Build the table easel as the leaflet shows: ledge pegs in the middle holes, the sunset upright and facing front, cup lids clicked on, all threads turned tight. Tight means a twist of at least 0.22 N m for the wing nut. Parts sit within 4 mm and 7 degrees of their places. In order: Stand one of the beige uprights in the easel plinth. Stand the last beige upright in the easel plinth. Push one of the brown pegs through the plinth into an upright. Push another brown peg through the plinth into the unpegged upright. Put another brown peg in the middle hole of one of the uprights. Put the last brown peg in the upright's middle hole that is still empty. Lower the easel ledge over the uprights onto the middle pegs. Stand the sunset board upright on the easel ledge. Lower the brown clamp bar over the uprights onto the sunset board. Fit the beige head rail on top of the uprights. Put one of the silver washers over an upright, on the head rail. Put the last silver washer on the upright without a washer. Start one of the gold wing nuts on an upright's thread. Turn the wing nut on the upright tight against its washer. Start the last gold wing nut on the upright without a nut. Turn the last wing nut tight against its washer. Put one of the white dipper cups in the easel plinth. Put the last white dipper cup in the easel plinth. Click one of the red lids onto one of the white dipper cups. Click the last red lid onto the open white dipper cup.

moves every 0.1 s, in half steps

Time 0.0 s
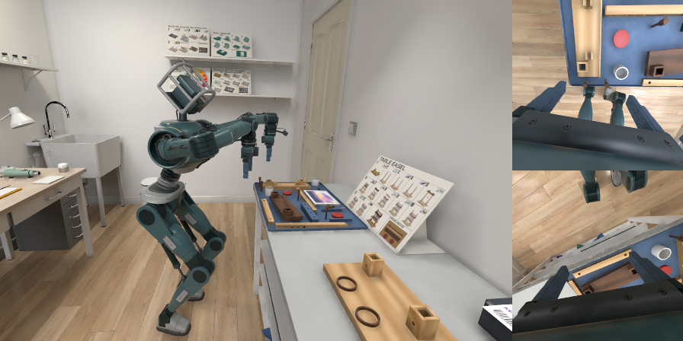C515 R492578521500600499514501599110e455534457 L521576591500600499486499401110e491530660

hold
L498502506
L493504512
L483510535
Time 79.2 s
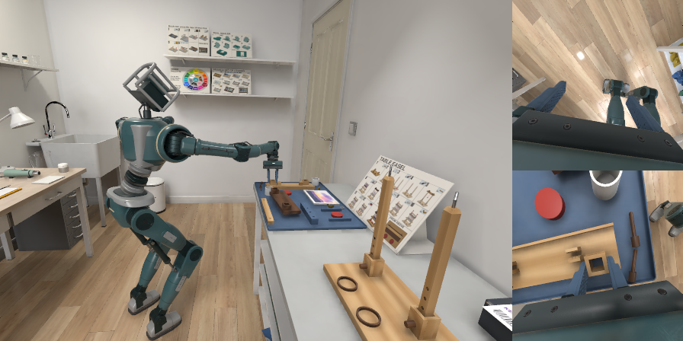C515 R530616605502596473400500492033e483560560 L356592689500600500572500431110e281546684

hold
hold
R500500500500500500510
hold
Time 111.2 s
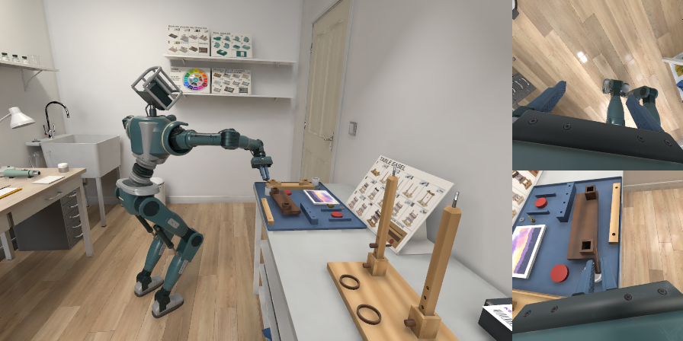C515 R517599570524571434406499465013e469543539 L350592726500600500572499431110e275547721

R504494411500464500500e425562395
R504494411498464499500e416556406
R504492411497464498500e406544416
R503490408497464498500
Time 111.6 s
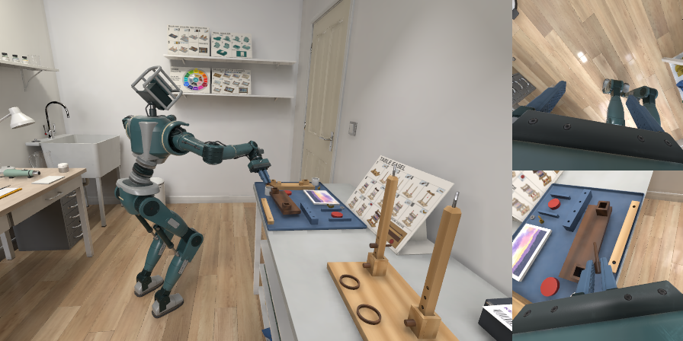C515 R518598549543571444421499438013e451555518 L350592726500600500572499431110e275546721

R504492411498462499500
R503494413500462500500
R501494414500462500500
R501494414498464499500e401524470
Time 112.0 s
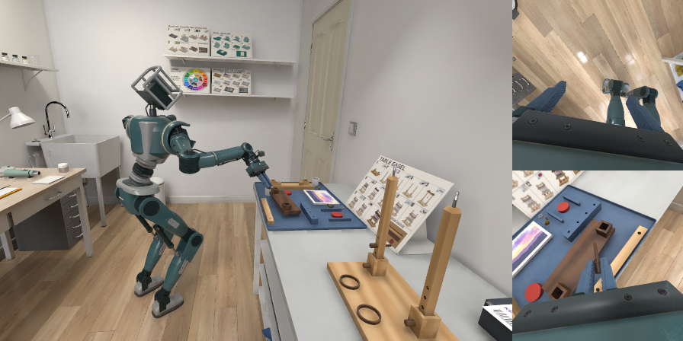C515 R519596530557571459442499419013e428562506 L350592726500600500572500431110e275546721

R501494414498464499500
R501494414500462500500
R501494414500462500500
R501492414498462499500
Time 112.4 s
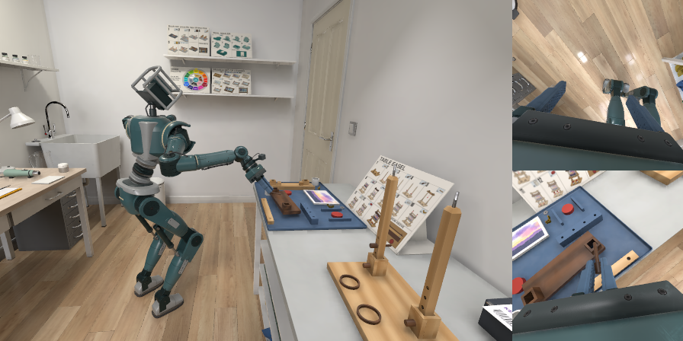C515 R519595511566571476466499406013e411563503 L350592726500600500572500431110e275546721

R500492416498464499500e460496496
R499494415500464497500e476500499
R501498414498462496500e492508501
R502498417498462496500e508516503
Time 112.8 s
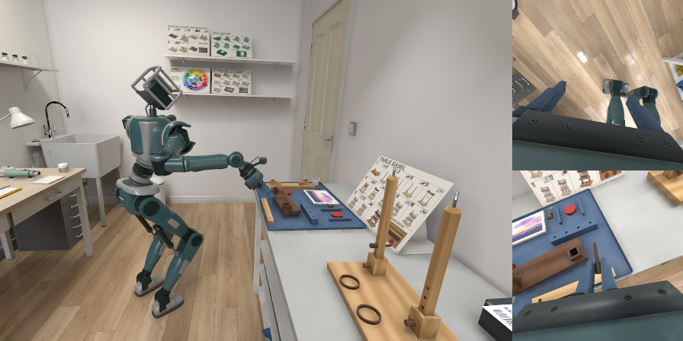C515 R519594492571570495493499400013e405563502 L350592726500600500572500431110e275546721

R503500426499466494500
R504500437499472494500
R502500458498480496500
R499500479498488499500
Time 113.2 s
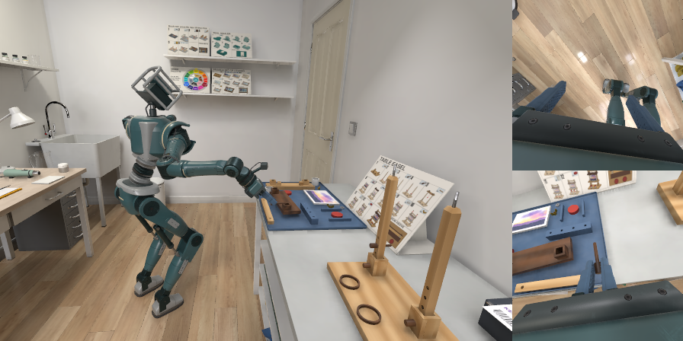C515 R519594479573568510515499401013e411566503 L350592726500600500572500431110e275546721

R499500492
R500500497
hold
hold
hold
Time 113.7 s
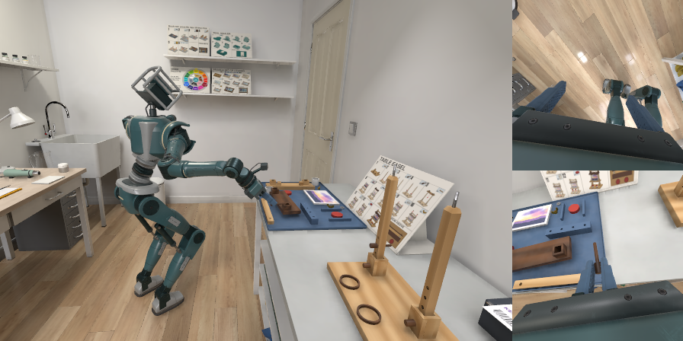C515 R519594478573568511516499401013e412566503 L350592726500600500572500431110e275546721

B500497500
B499493499
B498488498
B497484497
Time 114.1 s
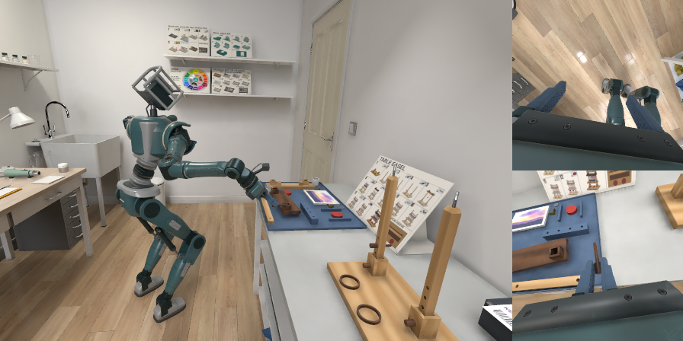C515 R521594474573568511516499401013e413566501 L353592723500600500572499431110e277546719

B496480497
B495476497
B495472496
B495469495
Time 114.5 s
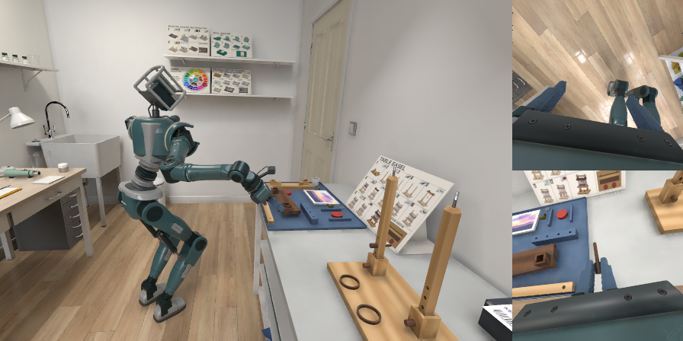C515 R526594463573568510515499401013e418566492 L361592714500600500571500430110e284546711

B494467495
B493466495
B493464495
B493463495
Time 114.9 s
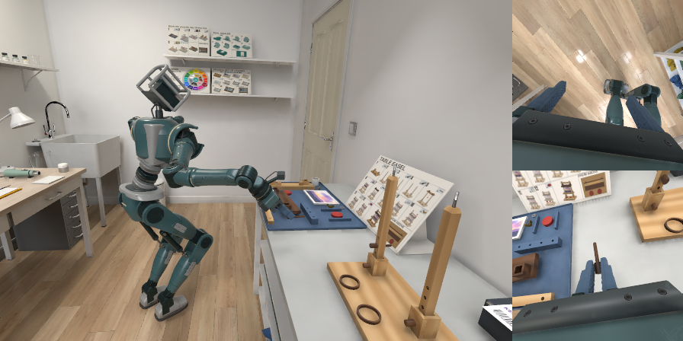C515 R533594448573568509513499401013e425566479 L371592701500600500570500429110e295546700

B493463495
B493463494
B494464494
B494466495
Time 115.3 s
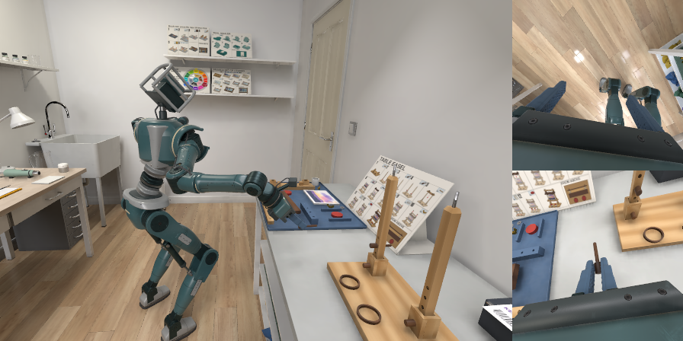C515 R540594432573568508512499401013e433566464 L383592687500600500569500428110e306546688

B494469496
B495471496
B495474496
B496478496
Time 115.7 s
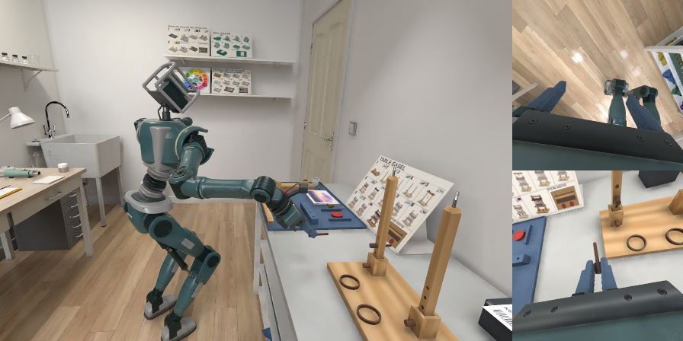C515 R545594419573568507511499401013e438566452 L391592677500600500568500427110e315546678

B497482497
B498487498
B498491499
hold
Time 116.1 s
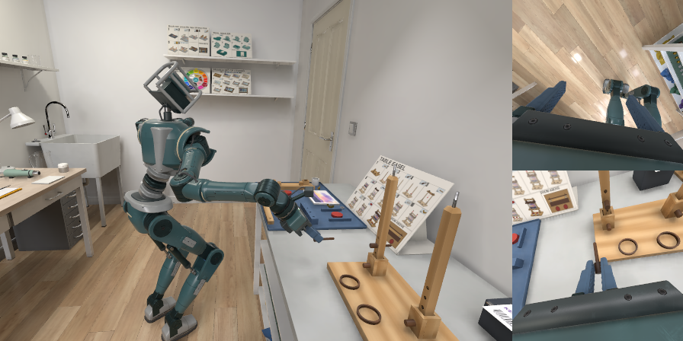C515 R547594414573568507510499401013e441566447 L394592672500600500568500427110e319546673

B500497500
B500495499
B499490498
R501502498 B498485498
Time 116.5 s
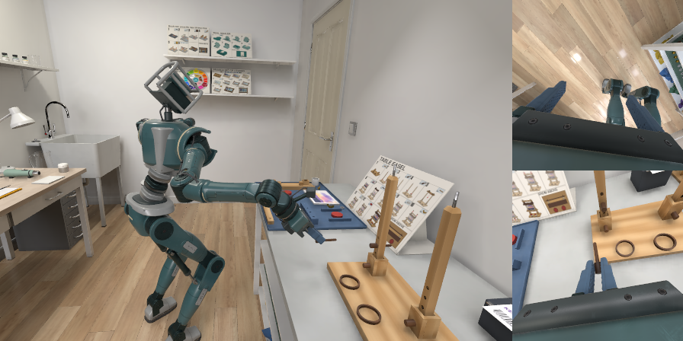C515 R548594411573568506510499400013e442566445 L396592670500600500568499426110e321546671

B497480497
B497476496
B496472496
B496469496
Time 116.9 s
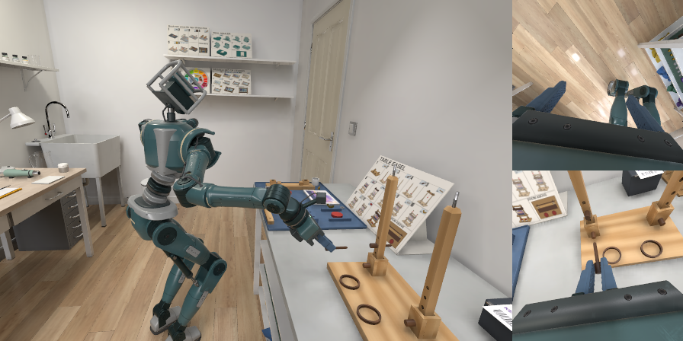C515 R552594402573568506509499400013e447566436 L403592662500600500567499426110e328546663

B496467495
B496465494
B495464494
B495463494
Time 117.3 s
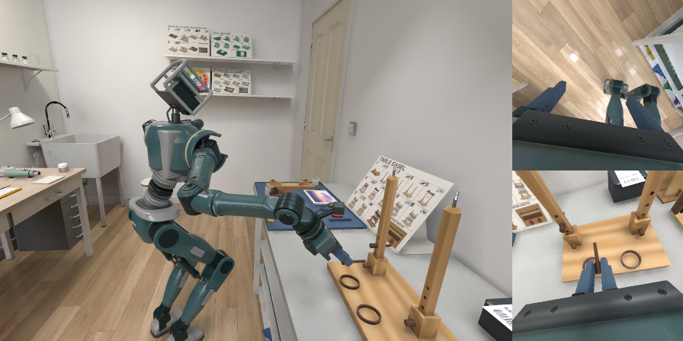C515 R559594385574568504507499400013e454566423 L415592648500600500565500424110e338546652

B495463494
B496464494
B496465495
B496467495
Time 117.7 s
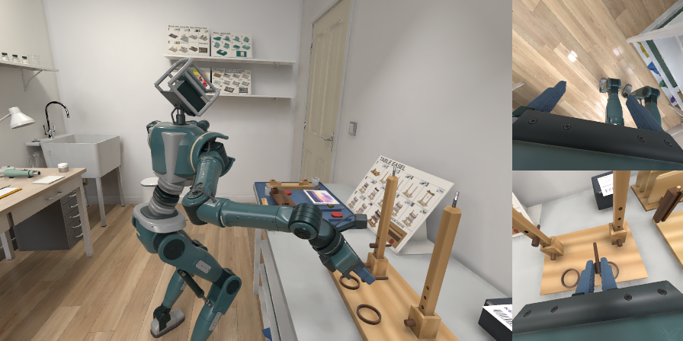C515 R565594369574568503505499400013e461566408 L425592635500600500564500423110e349546640

B496469495
B496472496
B497476497
B498480497
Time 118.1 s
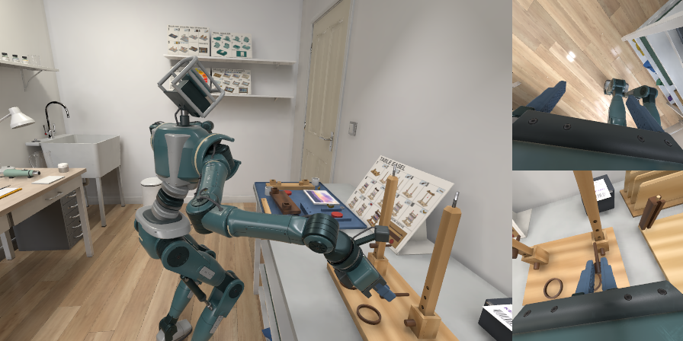C515 R569594358574568502504499400013e466566397 L432592625500600500563500423110e357546630

B498485497
B498490498
B499494499
hold
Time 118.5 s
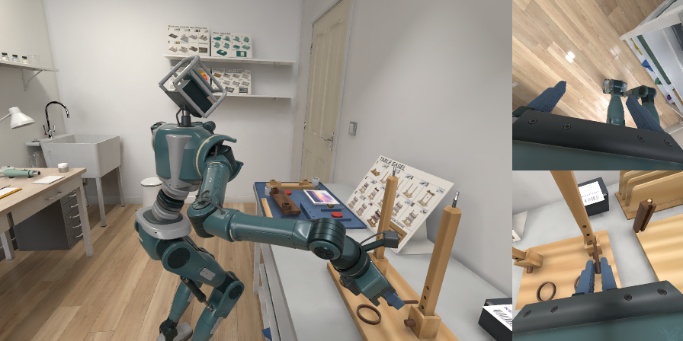C515 R571594353574568502503499400013e468566393 L436592621500600500563500422110e361546626

hold
hold
hold
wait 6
R502500501
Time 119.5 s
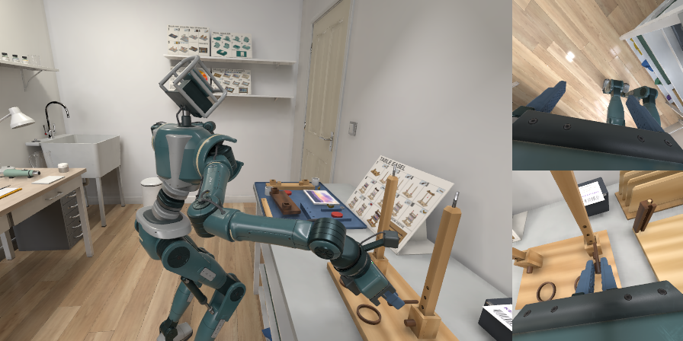C515 R571594353574568502503499400013e468566393 L436592621500600500563500422110e361546626

R505500504
R511500506
R514500508
R518500509500498500500
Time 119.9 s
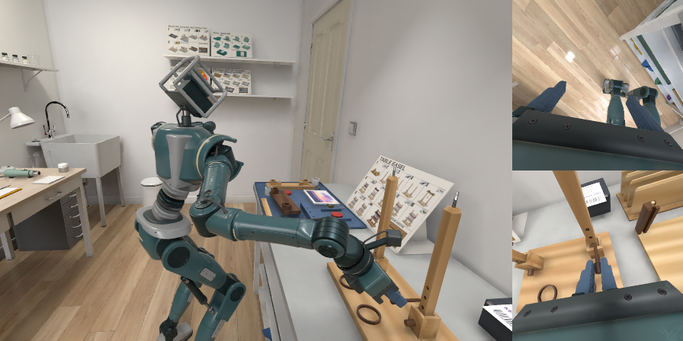C515 R573594355574568502504499400013e469566393 L436592621500600500563500422110e361546626

R518500509
R518502506
R518500504
R516500502
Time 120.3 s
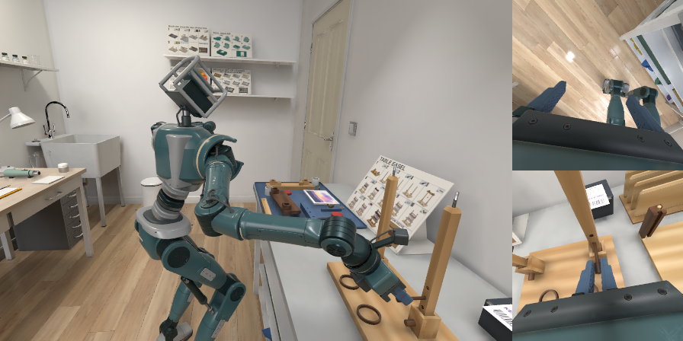C515 R577594356574568503504499400013e472565393 L436592621500600500563500422110e361546626

R512500501
R507500501
R506500499
hold
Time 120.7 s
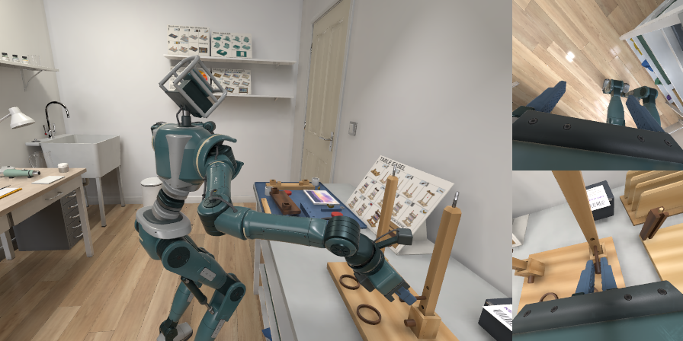C515 R579594356574568502504499400013e474565393 L436592621500600500563500422110e361546626

hold
hold
R503500500
R507500501
R516500502
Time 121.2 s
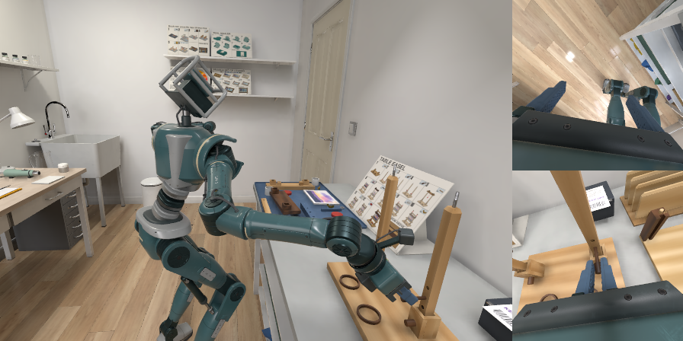C515 R580594356574568502504499400013e475565393 L436592621500600500563500422110e361546626

R524500501
R527500501
R524500501
R517500501
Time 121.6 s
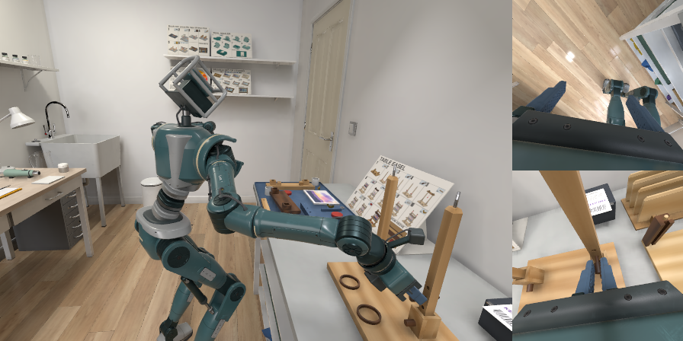C515 R585594356573568502504499400013e480564393 L436592621500600500563500422110e361546626

R513500500
R506502499
hold
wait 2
R500502500500498500510
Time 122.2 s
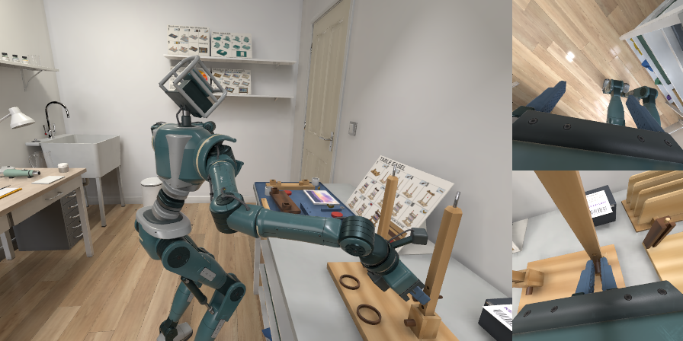C515 R586594356574567502504499400013e481564393 L436592621500600500563500422110e361546626

R500500500500498500507
R496500499500500500500
R490500500
hold
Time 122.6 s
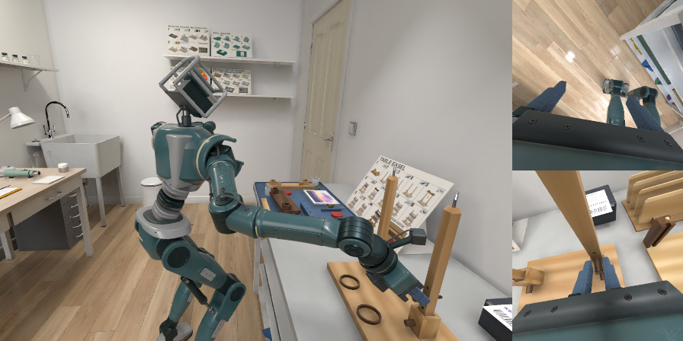C515 R585594356574567503505499400020e480564393 L436592621500600500563500422110e361546626

hold
hold
R500500500500500500480
hold
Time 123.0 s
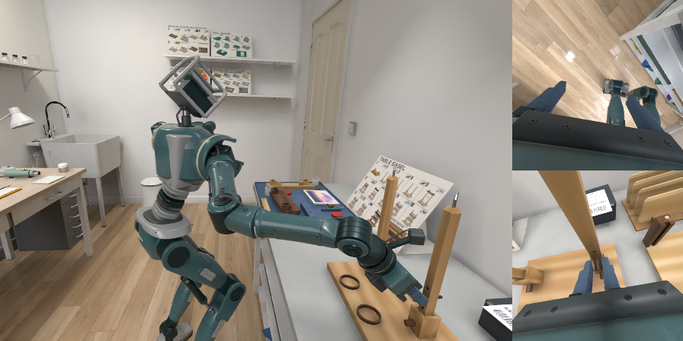C515 R585594356574567503505499400013e480564393 L436592621500600500563500422110e361546626

hold
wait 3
R503500500
hold
R507502501
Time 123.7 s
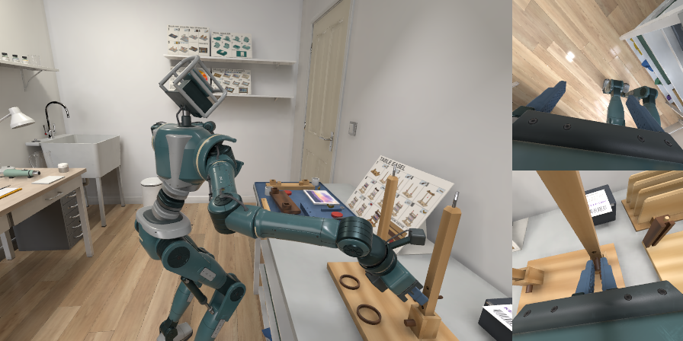C515 R585594356574567503505499400012e480564393 L436592621500600500563500422110e361546626

R508502499500498500500
R510502500
R510502500
R510502500
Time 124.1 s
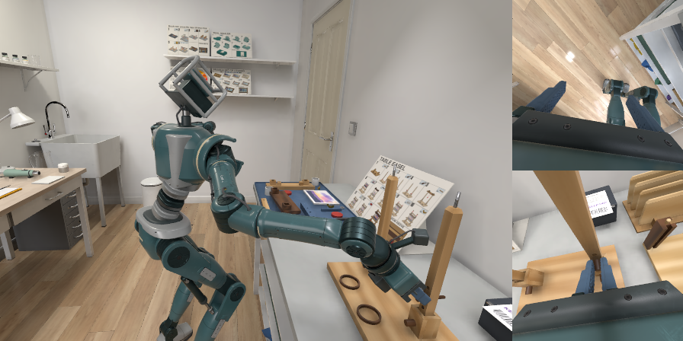C515 R587594356574567503506499400012e482564393 L436592621500600500563499422110e361546626

hold
hold
hold
R503502500500500500517
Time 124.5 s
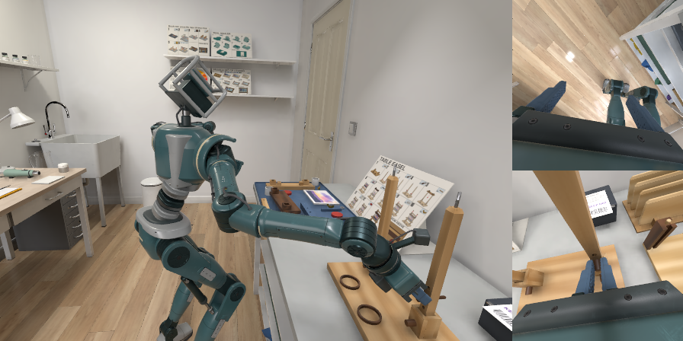C515 R587594356574568503506499400012e483563393 L436592621500600500563499422110e361546626

R500500500
R497498500
R493492499
R481484498
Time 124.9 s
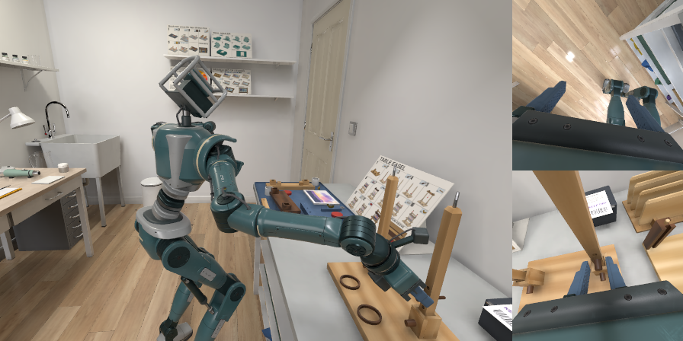C515 R586593356574568503506499400029e482563393 L436592621500600500563500422110e361546626

R473476499e478502495
R468472498
R471474498
R478482498
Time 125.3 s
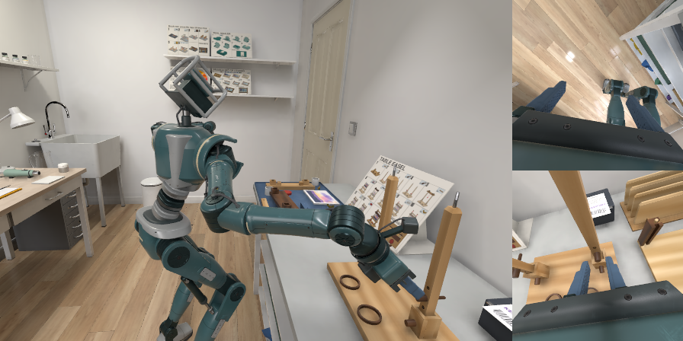C515 R579587356574568503505499400029e476563392 L436592621500600500563500422110e361546626

R488490499
R496496499
hold
hold
hold
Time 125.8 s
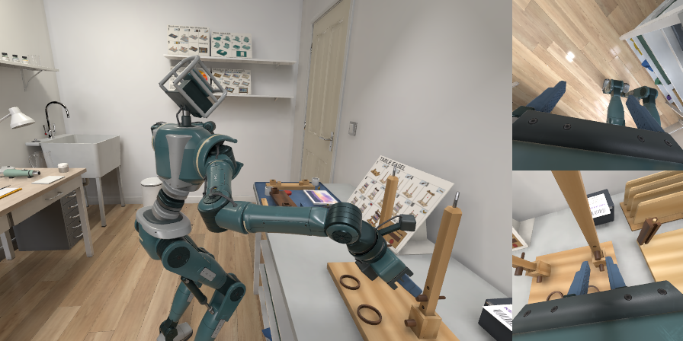C515 R578587356574568503506499400029e475562392 L436592621500600500563500422110e361546626

R500502510502500501540
R497504523500502503540
R494508549499506507540
R492510575500508513540
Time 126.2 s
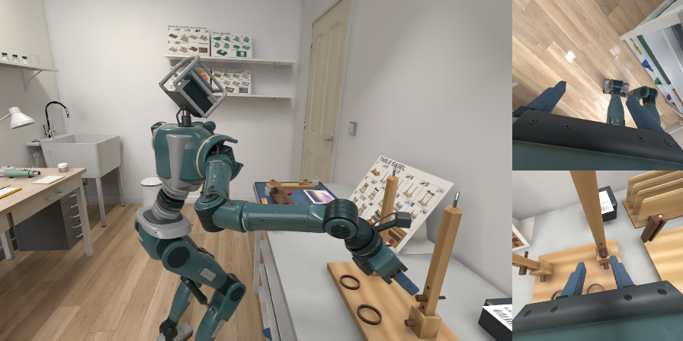C515 R578587359573569503504499400045e471562392 L436592621500600500563500422110e361546626

R490514597500510516540e470480496
R488516605499512517540e477476497
R488516608502512517537e490472497
R487514610504512518500e502470497
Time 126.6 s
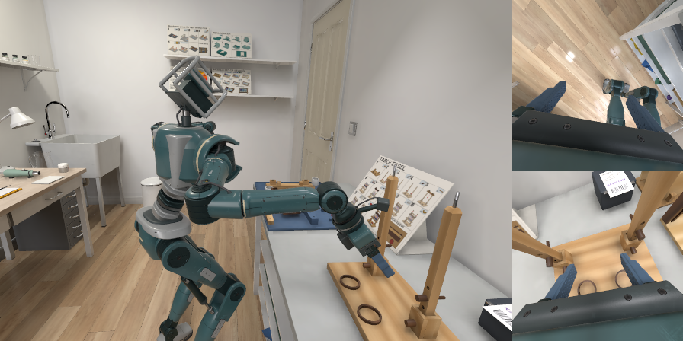C515 R575590383563577496495499400085e466556391 L436592621500600500563500422110e361547626

R489514611504514518500e517478498
R489514611502514517500e531480499
R492516611502510517500e541478499
R496516612505508517500e554486502
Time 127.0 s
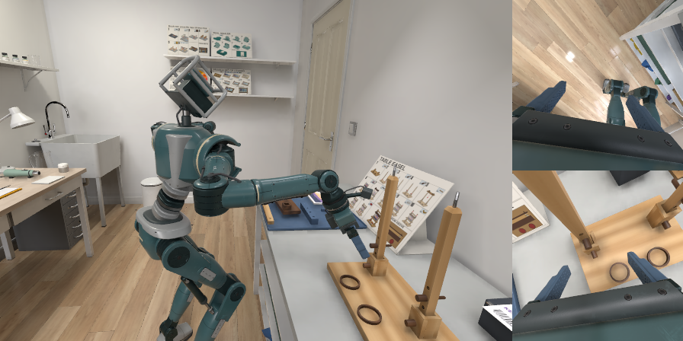C515 R573594407552585491486498401104e472551391 L436592621500600500563500422110e361547626

R502514611505508517500e569488506
R506514609503506515500e581492513
R507514610503506515500e588494518
R509514611503504515500e594496526
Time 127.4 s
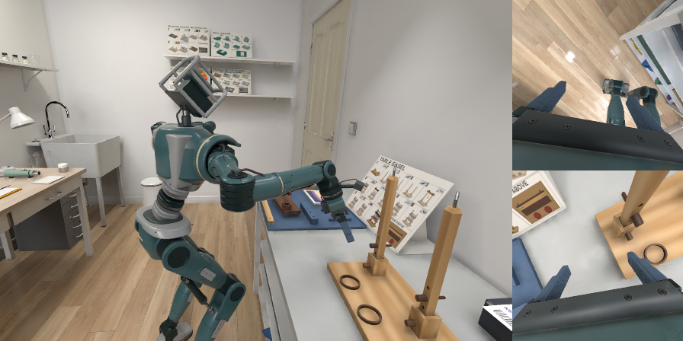C515 R574596431542590491480499402104e489549393 L436592621500600500563500422110e361546626

R509514611503504515500e595498534
R509512611504504514500
R509512611504504514500
R508514613504504514500
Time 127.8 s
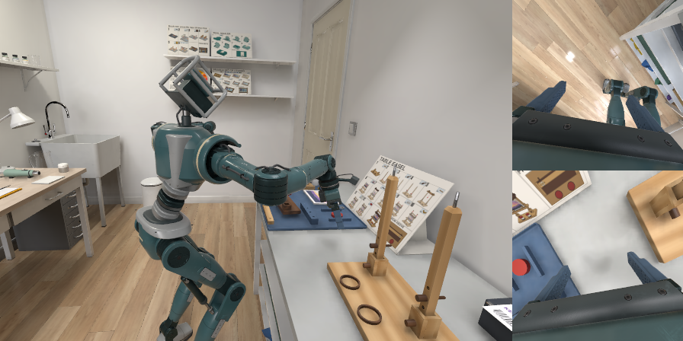C515 R576599455532594492477499403104e510549402 L436592621500600500563500422110e361546626

R508514613504506514500
R509512611504506514500
R510512610504508514500
R512512611504508514500
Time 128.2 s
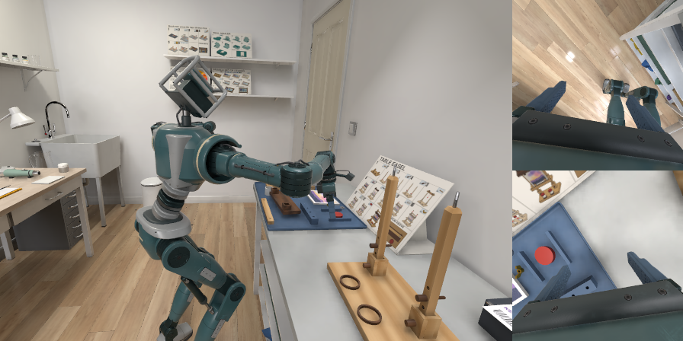C515 R578602479521597493472499404104e528549418 L436592621500600500563500422110e361546626

R510512613504508511500
R510512613504508511500e556500593
R509512611506508512500e547498596
R512510611506510512500
